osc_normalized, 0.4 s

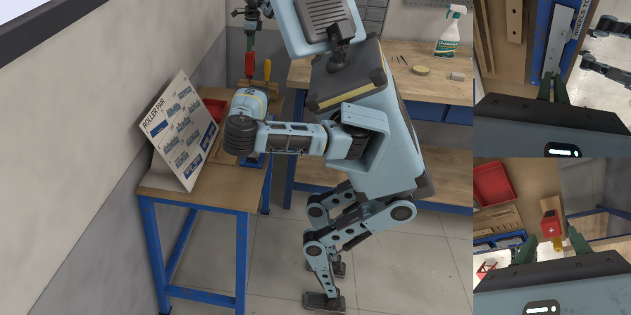R 499 -433 255, 1 0 -100, 0 -100 0, 62. L 387 55 69, 0 0 -100, -100 0 0, 8. Base. Camera 210 1278 951, 16 -78 -61, -98 -21 1

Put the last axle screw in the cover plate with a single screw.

[0.000, 0.000, 0.000, 0.000, 0.000, 0.000, -0.13, -0.006, 0.007, -0.034, 0.000, 0.000, 0.000, 1.00, 0.000, 0.000, 0.000]
